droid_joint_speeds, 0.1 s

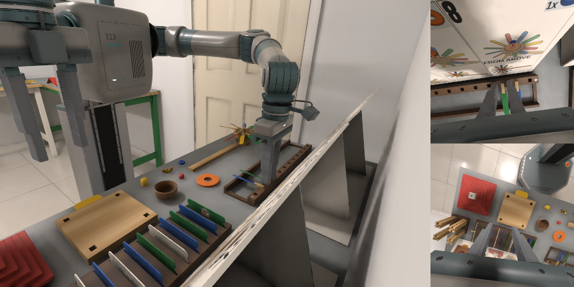R joints 122 76 -110 125 -78 95 -132, 443 -421 213, 0 0 -100, 0 100 0, 50. L joints 89 4 -102 68 -87 78 56, 676 -49 37, 0 0 -100, -15 -99 0, 23. Torso joints 661. Base. Camera 809 -586 356, -45 81 -39, 87 49 2

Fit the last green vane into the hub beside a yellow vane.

[0.00, 0.00, 0.00, 0.00, 0.00, 0.00, 0.00, 0.61, 0.00, 0.00, 0.00, 0.00, 0.00, 0.00, 0.00, 1.00, 0.000, 0.000, 0.000, 0.00]
